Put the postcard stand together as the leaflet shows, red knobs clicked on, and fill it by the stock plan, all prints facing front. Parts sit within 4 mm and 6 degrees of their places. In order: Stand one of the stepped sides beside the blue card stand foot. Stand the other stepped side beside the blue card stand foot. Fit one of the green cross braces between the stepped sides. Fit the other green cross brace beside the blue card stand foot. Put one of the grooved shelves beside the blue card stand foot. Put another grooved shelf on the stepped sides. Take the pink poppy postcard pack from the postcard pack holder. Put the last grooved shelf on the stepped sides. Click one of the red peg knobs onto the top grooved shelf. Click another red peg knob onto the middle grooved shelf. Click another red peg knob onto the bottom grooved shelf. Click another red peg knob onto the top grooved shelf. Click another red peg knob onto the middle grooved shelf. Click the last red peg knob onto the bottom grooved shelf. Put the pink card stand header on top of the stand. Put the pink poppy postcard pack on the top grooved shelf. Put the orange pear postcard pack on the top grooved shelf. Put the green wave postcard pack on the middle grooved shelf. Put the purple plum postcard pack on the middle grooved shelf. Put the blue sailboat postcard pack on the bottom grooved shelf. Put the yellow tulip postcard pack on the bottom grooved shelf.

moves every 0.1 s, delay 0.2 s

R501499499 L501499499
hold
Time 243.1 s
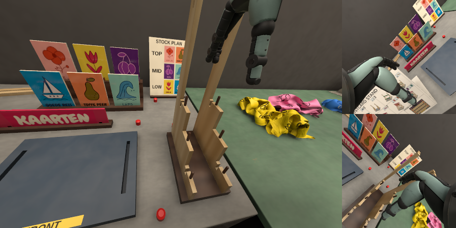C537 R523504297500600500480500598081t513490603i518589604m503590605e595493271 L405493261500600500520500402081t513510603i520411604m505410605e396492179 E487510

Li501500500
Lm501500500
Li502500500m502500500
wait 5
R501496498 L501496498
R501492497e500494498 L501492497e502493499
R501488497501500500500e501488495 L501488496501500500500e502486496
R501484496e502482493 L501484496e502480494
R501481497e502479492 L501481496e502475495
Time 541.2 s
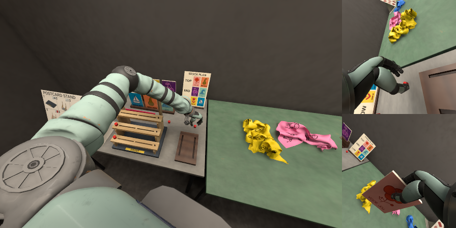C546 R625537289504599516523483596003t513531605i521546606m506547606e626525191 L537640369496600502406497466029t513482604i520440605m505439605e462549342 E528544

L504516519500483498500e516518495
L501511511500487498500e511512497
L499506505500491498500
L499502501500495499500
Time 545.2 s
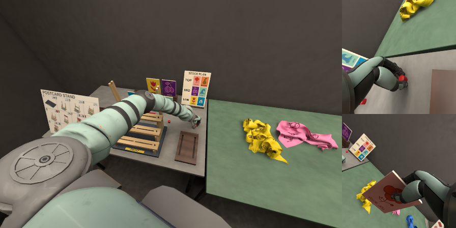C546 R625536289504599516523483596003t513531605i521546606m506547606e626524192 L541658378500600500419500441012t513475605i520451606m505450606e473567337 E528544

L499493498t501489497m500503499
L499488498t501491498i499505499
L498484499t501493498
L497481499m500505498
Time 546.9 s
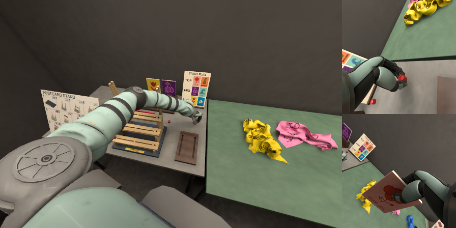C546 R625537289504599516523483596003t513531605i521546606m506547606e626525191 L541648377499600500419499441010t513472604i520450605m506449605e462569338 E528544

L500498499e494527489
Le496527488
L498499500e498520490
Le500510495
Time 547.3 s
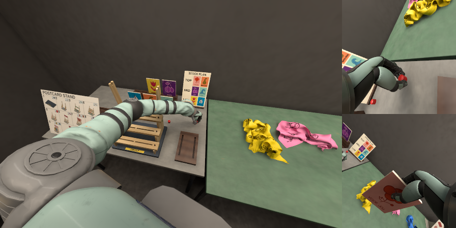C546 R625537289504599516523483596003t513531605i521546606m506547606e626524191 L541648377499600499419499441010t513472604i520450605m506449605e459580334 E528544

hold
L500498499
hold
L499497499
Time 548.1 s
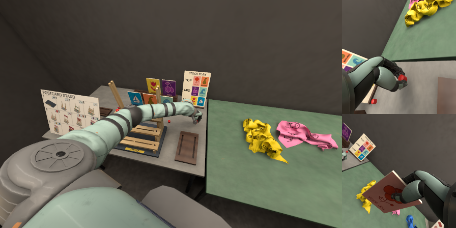C546 R625536289504599516523483596003t513531605i521546606m506547606e626524191 L540644376500600501421500438010t513472604i520450605m506449605e455582333 E528544

L492464468503485499500
L492466466503484500500
L490470469503485501500
L487475474503485501500
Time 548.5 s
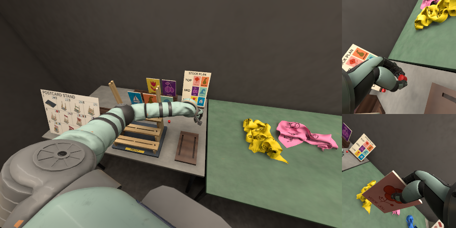C546 R625536289504599516523483596003t513531605i521546606m506547606e626524192 L538629365501600506436505423010t513472604i520450605m506449605e448581334 E528544

L487484482502488501500
L490495489501491501500
L494500495500495501500
hold
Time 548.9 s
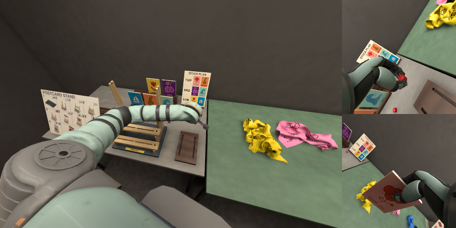C546 R625536289504599516523483596003t513531605i521546606m506547606e626525192 L533621356499599510453508412010t513472604i520450605m506449605e447583333 E528544

hold
hold
R498497499 L499497499
R498491498e501496501 L499491499e501502493
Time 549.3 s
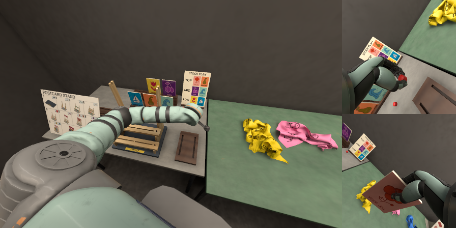C546 R625536289504599516523483596003t513531605i521546606m506547606e626524192 L532621355498599510455508411010t513472604i520450605m506449605e448583333 E528544

R498482498e501488501 L499483499e502503486
R498475498e501482503 L498476499501500500500e503499483
R498473499e501482505 L498473499e505498483
R498475500e501482504 L498475500e506496485
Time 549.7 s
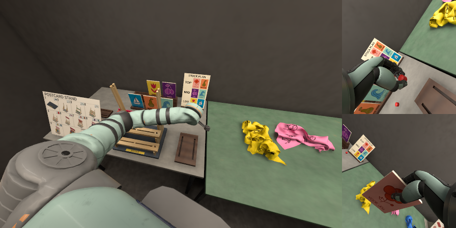C546 R626535290504599517523483596003t513531605i521546606m506547606e627526193 L533620356498599510455508411010t513472604i520450605m506449605e449590329 E528544

R499479500e501483503 L499480500e505495486
R499481500e501483501 L500482500e506495485
R499481501e500482501 L499482500e507496482
R498485500e500482500 L498485499e507498479
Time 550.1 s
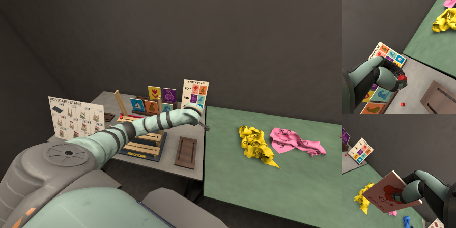C545 R627535292504599516523483596003t513531605i521546606m506547606e628527197 L534620359498599510455508411010t513472604i520450605m506449605e453597325 E528544

R498493499e500489499 L498492499e509505479
Le507508487
hold
hold
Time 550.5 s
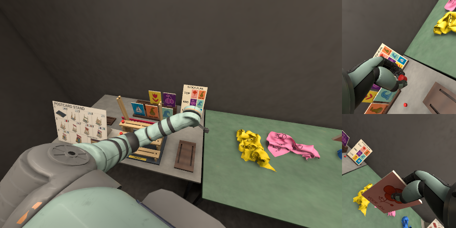C544 R627538294504599516523483596003t513531605i521546606m506547606e629528197 L534623359497599510455508411010t513472604i520450605m506449605e456605318 E528544

hold
R498497500 L499498500
B499499506
B497496518
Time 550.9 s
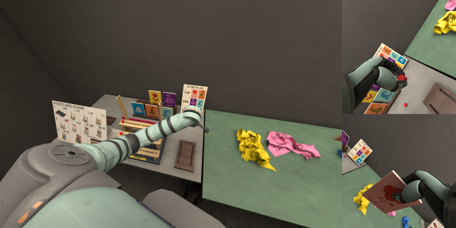C544 R627538294504599516523483596003t513531605i521546606m506547606e628528197 L534622359497599510455508411010t513472604i520450605m506449605e456605318 E528544

B495493532
B493491544
B492489555
B490488564
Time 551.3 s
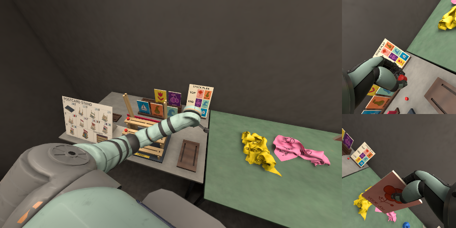C544 R627538293504599516523483596003t513531605i521546606m506547606e629528196 L534622359498599510455508411010t513472604i520450605m506449605e456605317 E528544

B489487569
B490486570
B490486569
B490487566
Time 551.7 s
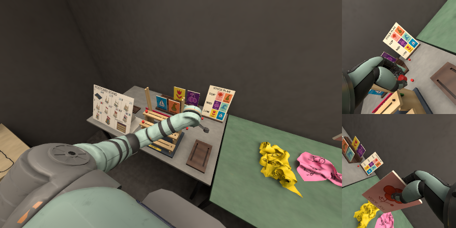C544 R627537294504599516523483596003t513531605i521546606m506547606e629528197 L535622359498599510455508411010t513472604i520450605m506449605e457605318 E528544

B491488558
B493490548
B495493536
B497496522
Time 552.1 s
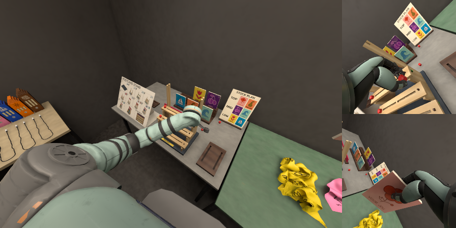C544 R627538294504599516523483596003t513531605i521546606m506547606e628528198 L534622360498599510455508411010t513472604i520450605m506449605e456605318 E528544

hold
hold
hold
hold
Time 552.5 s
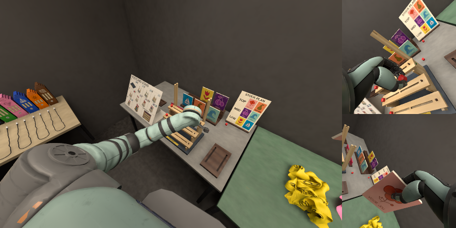C544 R627538294504599516523483596003t513531605i521546606m506547606e628528198 L534622360498599510455508411010t513472604i520450605m506449605e456605318 E528544

hold
L499493499500495498500
L500489501501489497500
L501489503501486496500
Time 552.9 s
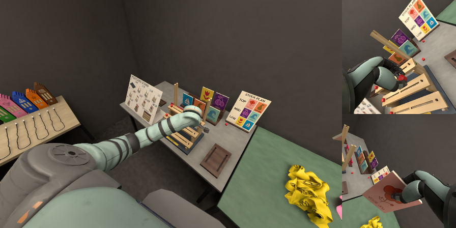C544 R627538294504599516523483596003t513531605i521546606m506547606e629528197 L535621359498599510458508410010t513472604i520450605m506449605e457605317 E528544

L503491504501484495500
L504493505501482494500
L505495506501482494500e519500495
L506498507501482495500e515494502
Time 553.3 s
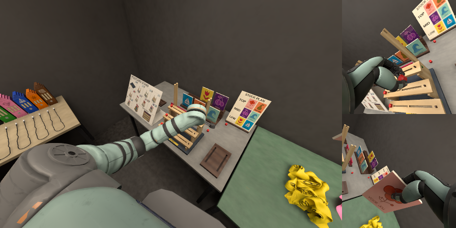C544 R627538294504599516523483596003t513531605i521546606m506547606e628528197 L536618361503599511482512402010t513472604i520450605m506449605e465607314 E528544

L507501507501482495500e513490507
L508502508501483494500e514490506
L508503509501483494500e517494501
L508504509501482494500e520495496
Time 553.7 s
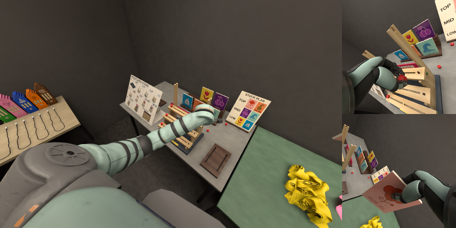C544 R627538294504599516523483596003t513531605i521546606m506547606e628528197 L540619365508599514510513401010t513472604i520450605m506449605e471604315 E528544

L507506508501482495500e521495495
L507507507502483495500
L507509507502483494500
L506509507501483494500
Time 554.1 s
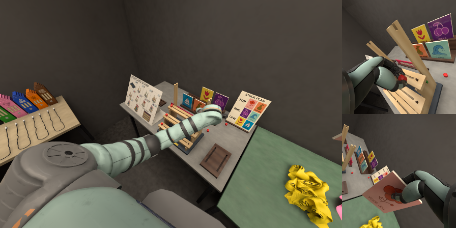C544 R627538294504599516523483596003t513531605i521546606m506547606e628528197 L544622369511598518538513408010t513472604i520450605m506449605e480601313 E528544

L505511505501484495500
L503509503501487496500
L501507501501491497500
L499503501500496498500
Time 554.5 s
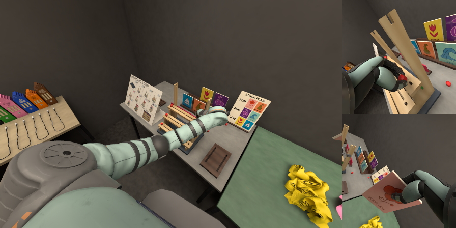C544 R627538294504599516523483596003t513531605i521546606m506547606e628528197 L547627372514596523559511420010t513472604i520450605m506449605e488598311 E528544

L498499500500499499500
L498498499
hold
hold
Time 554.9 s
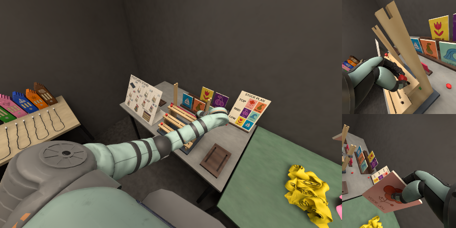C544 R627537294504599516523483596003t513531605i521546606m506547606e628528197 L547628372514596524563510423010t513472604i520450605m506449605e489598310 E528544

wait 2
L499498500
L498498501
L498498501
hold
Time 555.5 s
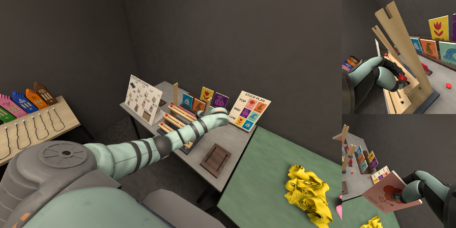C544 R627538294504599516523483596003t513531605i521546606m506547606e628528197 L547628372514596524563510423010t513472604i520450605m506449605e489598310 E528544

hold
L498505499
L497511499499500499500
L497509499
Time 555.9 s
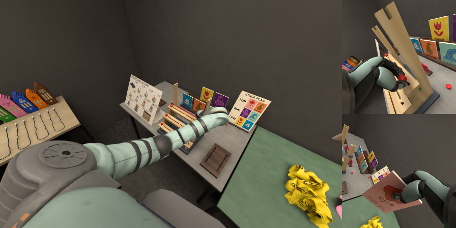C544 R627538294504599516523483596003t513531605i521546606m506547606e628528197 L547629373514596524562510423010t513472604i520450605m506449605e489598310 E528544

L498504500
L499501501
L500499501
L501499502
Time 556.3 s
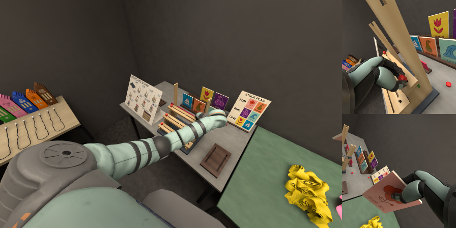C544 R627537294504599516523483596003t513531605i521546606m506547606e628528197 L547632373515596523563509423010t513472604i520450605m506449605e489598310 E528544

hold
L498499499
L497499498
L498499500
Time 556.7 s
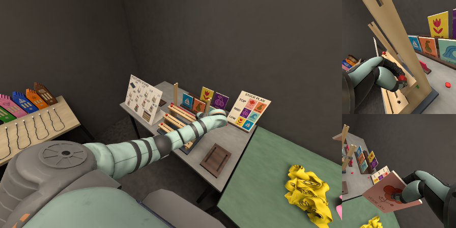C544 R627538294504599516523483596003t513531605i521546606m506547606e628528197 L548632373515596523563509422010t513473604i520450605m506449605e489598311 E528544

L500499501499500501500
L500499501495500505500
L501499501490500509500e517476510
L502499502488500511500
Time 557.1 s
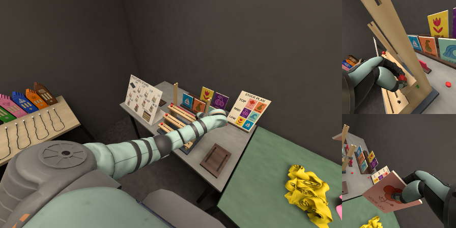C544 R627537294504599516523483596003t513531605i521546606m506547606e628528197 L548633373511597519562508422010t513473604i520450605m506449605e491596311 E528544

L501499503488500510500e523465510
L499499501492500506500
Lt503492498m499503499
hold
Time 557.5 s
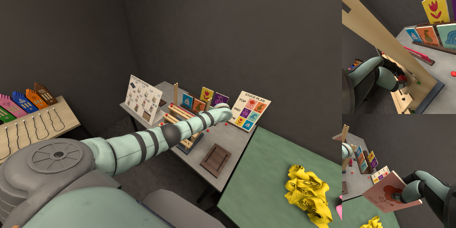C544 R627538294504599516523483596003t513531605i521546606m506547606e628528197 L548633374497600504562504421010t513473604i520450605m506449605e499583315 E528544

hold
hold
L499499499t501494499i500503499m500502500
L500500499t500498500i500501500m500501500
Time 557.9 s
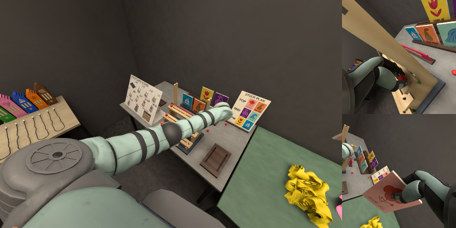C544 R627537294504599516523483596003t513531605i521546606m506547606e628528197 L548633374498600503562504421010t514473604i520450605m505450605e499583315 E528544

Lt500501500i500499500m500499500e500495503
L499499500t500501500m500499500
Lt500502500i500498500m500498500
L498498500t500502500i500497500m500497500
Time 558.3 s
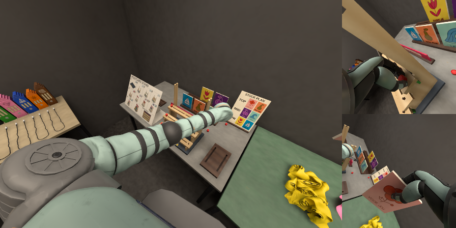C544 R627537294504599516523483596003t513531605i521546606m506547606e628528197 L548634374497600504562504421013t513474605i520449605m505448605e499582316 E528544

L498492500t500505500i500494500m500495500e497495505
L498486499499500499500
L498486499497500498500t500503500
L497490499497500498500m501499500
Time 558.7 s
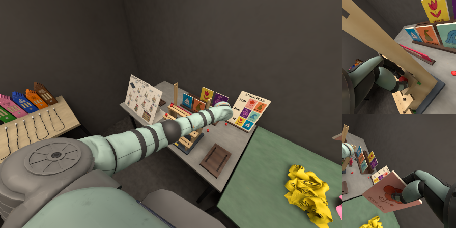C544 R627538294504599516523483596003t513531605i521546606m506547606e628528197 L548631374498600503562504421022t513478605i520444605m505444605e498582317 E528544

L498495499
hold
Lm500499500
hold
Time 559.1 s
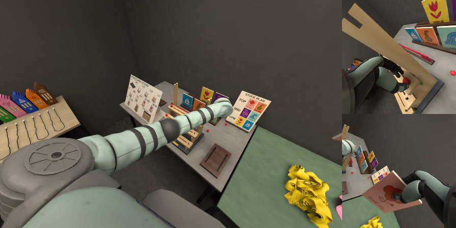C544 R627538294504599516523483596003t513531605i521546606m506547606e628528197 L548629374500600500562500421024t513479605i520443605m506443605e497581318 E528544

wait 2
L497498499
L497498498
hold
L498499499
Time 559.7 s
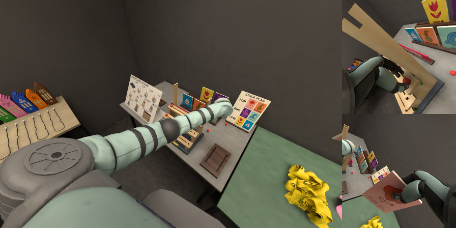C544 R627538294504599516523483596003t513531605i521546606m506547606e628528197 L548629374500600500562500421024t513479605i520443605m505442605e497582318 E528544

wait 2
Lt500494500i500505500m500505500
L498499499
Li500506500m500505500
L499500499t500495500i500506500m500505500
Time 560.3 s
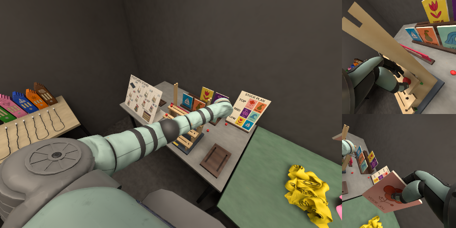C544 R627538294504599516523483596003t513531605i521546606m506547606e628528197 L548629374500600500562500421017t513476605i520446606m505445605e497582318 E528544

L499501499t500495500i500506500m500505500
L498502499i500506500m500505500
L498504499t499495500i500506500m500505500
L498506499t499495500i500506500m500503500
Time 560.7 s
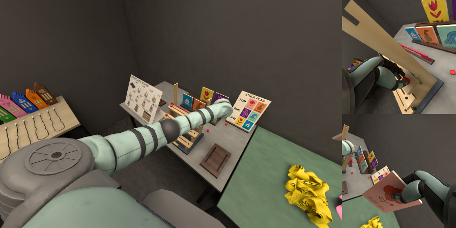C544 R627538294504599516523483596003t513531605i521546606m506547606e628528197 L548630374500600500562501421006t513470605i520452606m505451605e497582318 E528544

L498508499499500499500t500497499i499502499m500502499
L498510499t501493497i499503498m500505497
hold
Lm500505498
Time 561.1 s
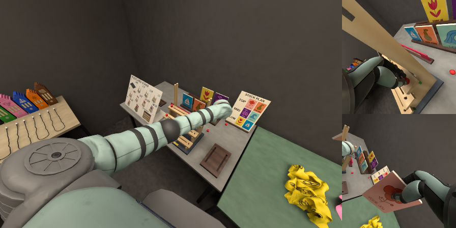C544 R627537294504599517523483596003t513531605i521546606m506547606e629528198 L549631375500600500562500421004t513470605i520455606m506450606e498581319 E528544

L498502500
L498497500
L498496500
hold
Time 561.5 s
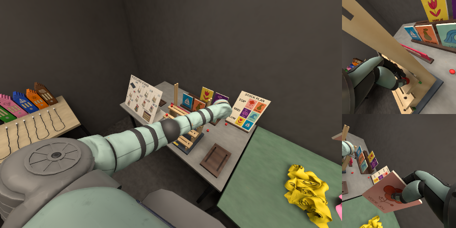C544 R627538294504599516523483596003t513531605i521546606m506547606e628528198 L548631374500600500562500421003t513469604i520455605m506450606e498582318 E528544

Li499502499m499505498
Lt500494498
Lt500498499i500499500m499504498
Lt500498500
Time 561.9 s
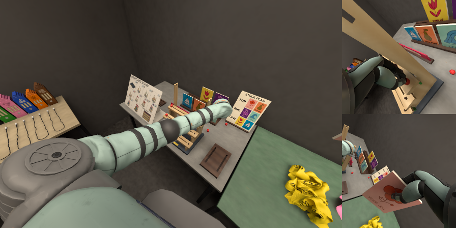C544 R627538293504599516523483596003t513531605i521546606m506547606e628528197 L548630374500600500562500421000t513466603i519457604m505452605e497582318 E528544

L498494500t500499500m500500499
L498486499t500505501i500495501m500496501
L498481499t500511501i501490501m500491501
L498481499t500512501i500488501m500490501
